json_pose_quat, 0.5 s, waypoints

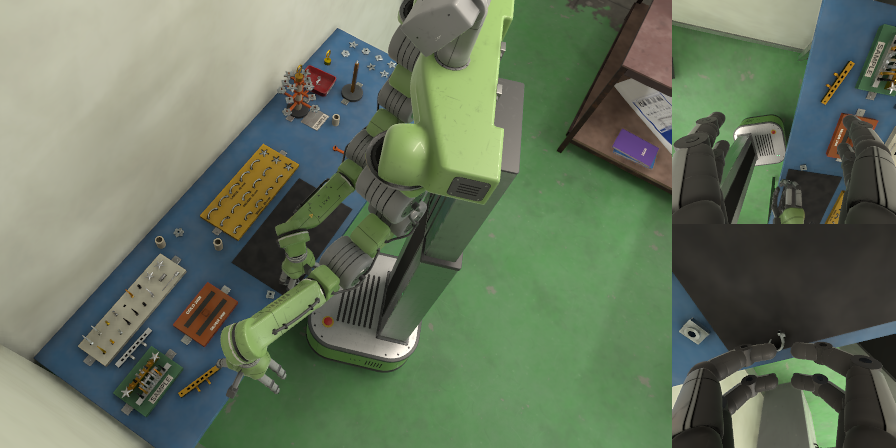R 247 208 14, -16 11 -98, -58 -81 0, 13, tips 18 -15 131, 18 15 130, -18 15 130, -18 -14 131. L 298 533 212, 0 0 -100, 98 -18 0, 126, tips 18 74 147, 18 -74 147, -18 -74 147, -18 74 147. Base. Camera 150 791 1505, 2 -47 -88, -97 -21 9
{"right": {"position": [0.247, 0.208, 0.014], "rotation": [0.028, -0.948, 0.303, 0.094], "gripper": 0.013, "thumb": [0.018, -0.015, 0.131], "index": [0.018, 0.015, 0.130], "middle": [-0.018, 0.015, 0.130], "ring": [-0.018, -0.014, 0.131]}, "left": {"position": [0.298, 0.533, 0.212], "rotation": [0.000, 0.767, 0.642, 0.000], "gripper": 0.126, "thumb": [0.018, 0.074, 0.147], "index": [0.018, -0.074, 0.147], "middle": [-0.018, -0.074, 0.147], "ring": [-0.018, 0.074, 0.147]}, "base": [0.000, 0.000, 0.000]}

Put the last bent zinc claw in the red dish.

{"right": {"position": [0.247, 0.208, 0.005], "rotation": [0.029, -0.948, 0.304, 0.093], "gripper": 0.007, "thumb": [0.018, -0.010, 0.131], "index": [0.018, 0.010, 0.130], "middle": [-0.018, 0.010, 0.130], "ring": [-0.018, -0.009, 0.131]}}
